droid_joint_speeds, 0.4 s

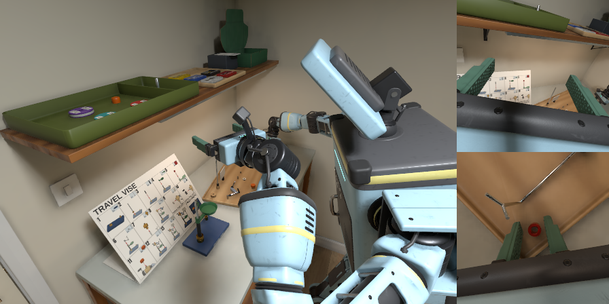R joints 56 73 -58 38 -66 74 -99, 368 -714 21, 21 27 -94, 81 -59 1, 33. L joints 95 52 -46 132 56 -53 -133, 450 105 526, 73 -67 -7, -68 -74 1, 110. Torso joints 495. Base. Camera 294 649 782, 20 -85 -48, -98 -21 -4

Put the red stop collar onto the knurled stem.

[0.00, 0.00, 0.00, -0.01, 0.00, 0.00, 0.00, 1.00, 0.00, 0.00, 0.00, 0.00, 0.00, 0.00, 0.00, 0.00, 0.000, 0.000, 0.000, 0.000]
